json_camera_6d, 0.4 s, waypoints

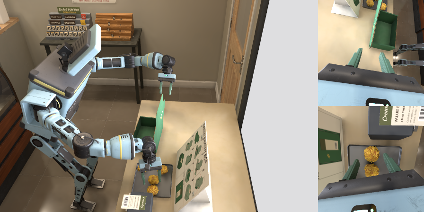R -37 386 1427, 8 94 34, -99 12 -11, 70. L 41 -89 1803, -10 99 -4, -98 -10 15, 50. Base. Camera 1259, -2 -79 -61
{"right": {"position": [-0.037, 0.386, 1.427], "rotation": [0.147, 0.322, -0.935, -0.986, 0.124, -0.112], "gripper": 0.070}, "left": {"position": [0.041, -0.089, 1.803], "rotation": [-0.148, -0.052, -0.988, -0.984, -0.097, 0.152], "gripper": 0.050}, "base": [0.000, 0.000, 0.000]}

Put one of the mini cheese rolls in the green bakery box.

{"right": {"position": [-0.033, 0.401, 1.426], "rotation": [0.121, 0.318, -0.940, -0.990, 0.111, -0.090], "gripper": 0.070}, "left": {"position": [0.041, -0.090, 1.803], "rotation": [-0.150, -0.048, -0.987, -0.984, -0.093, 0.154], "gripper": 0.050}, "base": [0.000, 0.000, 0.000]}
